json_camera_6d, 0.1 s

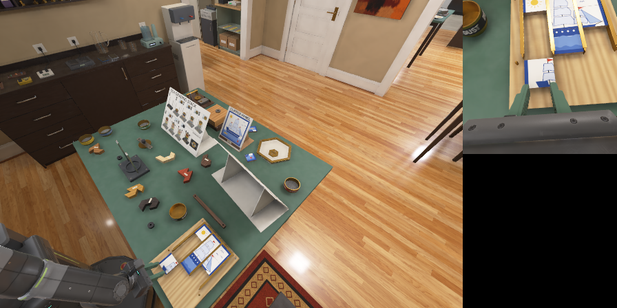R -287 454 757, 44 23 87, 69 53 -49, 34. Base. Camera 1728, -1 -68 -73
{"arm": {"position": [-0.287, 0.454, 0.757], "rotation": [0.572, -0.817, -0.077, 0.690, 0.530, -0.493], "gripper": 0.034}, "base": [0.000, 0.000, 0.000]}

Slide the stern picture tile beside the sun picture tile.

{"arm": {"position": [-0.288, 0.463, 0.764], "rotation": [0.572, -0.817, -0.077, 0.691, 0.530, -0.492], "gripper": 0.014}, "base": [0.000, 0.000, 0.000]}
